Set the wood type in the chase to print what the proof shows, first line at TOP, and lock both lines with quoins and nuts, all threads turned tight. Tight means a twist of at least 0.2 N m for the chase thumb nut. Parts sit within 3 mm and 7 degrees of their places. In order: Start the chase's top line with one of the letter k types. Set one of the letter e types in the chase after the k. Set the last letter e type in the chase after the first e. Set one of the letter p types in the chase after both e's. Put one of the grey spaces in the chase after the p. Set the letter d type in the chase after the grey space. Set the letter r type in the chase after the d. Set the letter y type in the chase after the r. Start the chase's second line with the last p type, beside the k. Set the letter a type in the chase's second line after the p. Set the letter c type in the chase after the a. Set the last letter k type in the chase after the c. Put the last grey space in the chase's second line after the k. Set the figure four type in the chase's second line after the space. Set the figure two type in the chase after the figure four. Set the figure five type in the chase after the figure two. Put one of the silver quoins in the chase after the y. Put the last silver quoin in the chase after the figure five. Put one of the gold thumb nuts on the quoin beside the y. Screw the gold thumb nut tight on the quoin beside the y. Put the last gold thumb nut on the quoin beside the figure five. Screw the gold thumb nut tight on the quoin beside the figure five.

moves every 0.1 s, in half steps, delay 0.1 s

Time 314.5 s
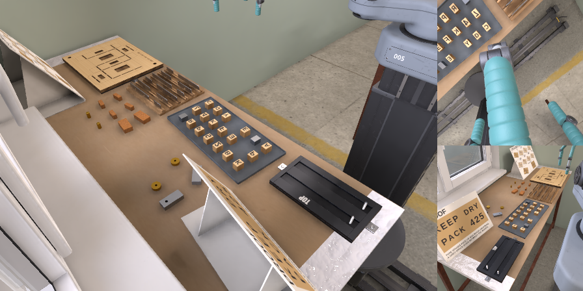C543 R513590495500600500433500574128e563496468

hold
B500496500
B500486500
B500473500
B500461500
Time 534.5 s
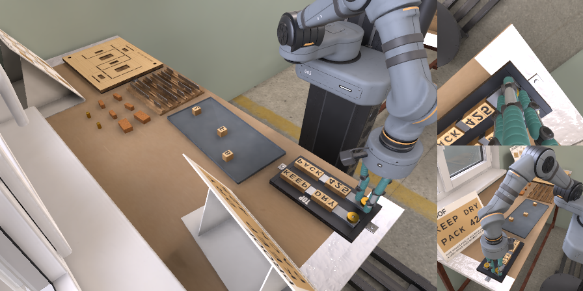C543 R586659366501600502562501422024e571549410

R500500500501606502500
R500500500501606502500
R500500500501608502500
R500500500501608502500
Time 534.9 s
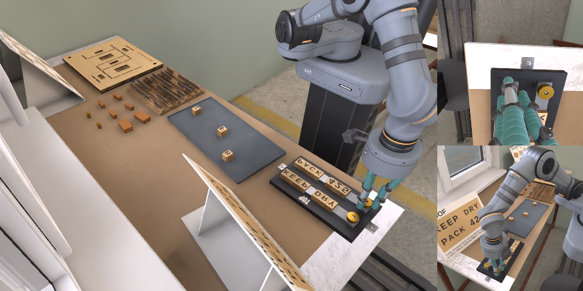C543 R586660366501600502485502401024e571550410

R500500500503606503500
R500500500503608503500
R500500500501608504500
R500500500501608502500
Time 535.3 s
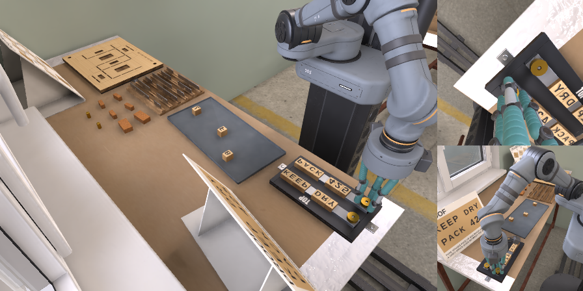C543 R586660366501600502417502444024e571551411

R499500498501608502500
R499500498501606504500
R499500498501608504500e498508507
R499500498501608502500
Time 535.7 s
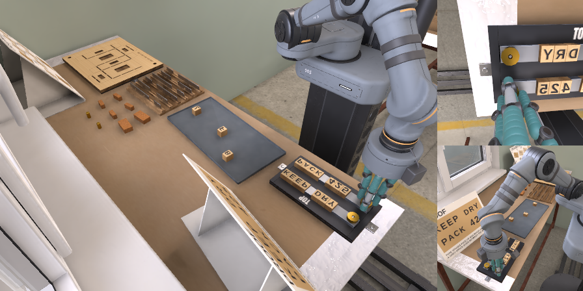C543 R586660366501600502402501522024e571551411

R497500499501608502500
R497500499501608504500
R497500499501608504500
R497500499501606504500
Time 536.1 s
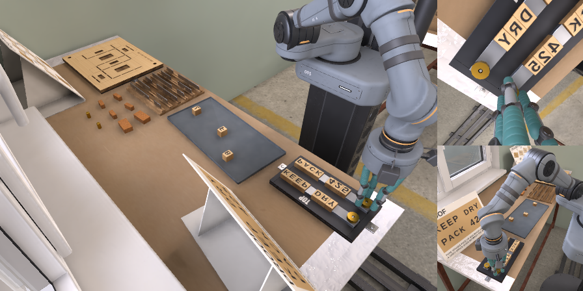C543 R586660366502600502450499587024e570553412

R497500499501608504500
R497500499501608504500
R498500501501606504500e498510505
R498500501501608504500
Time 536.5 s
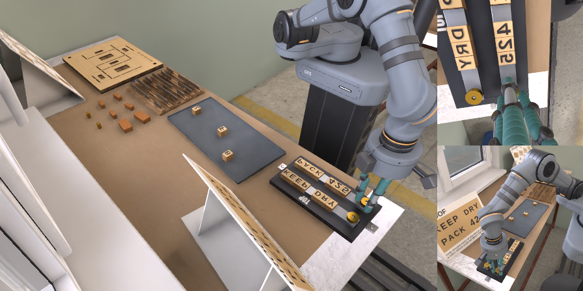C543 R586660366502600502530497596024e570553412

R498500501501608504500
R498500501501608504500
R498500501503582503500
R498500501503540501500
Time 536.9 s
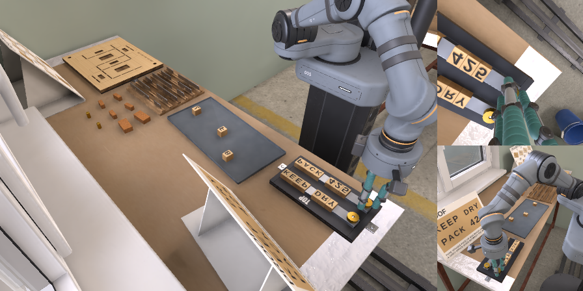C543 R586660366502600501593498536024e570555413

hold
hold
R498500501501500502510
hold
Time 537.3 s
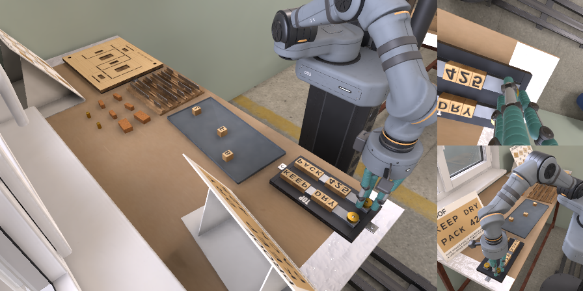C543 R586660366502600502596498527024e570555413

hold
hold
R502500499500492500500
R502500499499454498500
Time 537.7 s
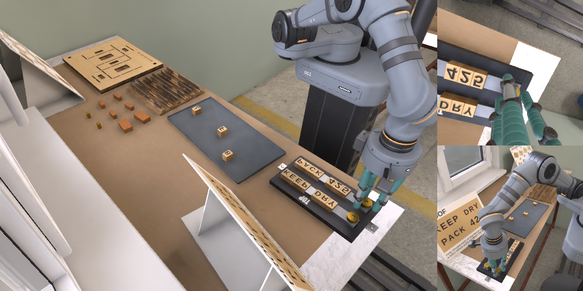C543 R585660366501600502596499527034e570555413

R501500502501414497500
R501500502499396498500
R500500500499392498500
R500498500499392498500
